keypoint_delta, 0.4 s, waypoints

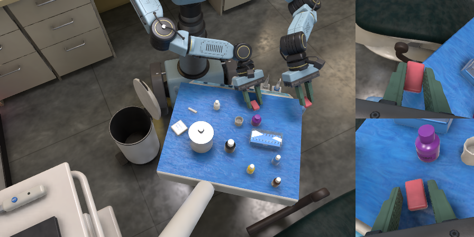R 226 979 579, 27 67 -70, -93 0 -36, 36. L 389 896 534, 28 70 -66, -92 -1 -40, 24. Camera 1743, -7 88 47, 100 8 0

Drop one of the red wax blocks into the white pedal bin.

R501496499483502496513502508 L501500500503500503492500497
